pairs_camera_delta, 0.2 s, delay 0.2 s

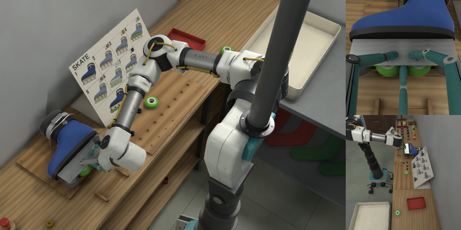R -306 161 1614, -60 11 79, 77 -19 61, 23, tips 0 -17 200, 14 8 199, -17 10 200. Base. Camera 1487, 4 -60 -80

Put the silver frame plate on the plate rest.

position x=-13 y=-21 z=-13 rotation rx=+0.0 ry=-0.1 rz=+0.0 grip=-3 thumb thumb_x=+0 thumb_y=+0 thumb_z=+0 index index_x=+0 index_y=+0 index_z=+0 middle middle_x=+3 middle_y=-2 middle_z=-1
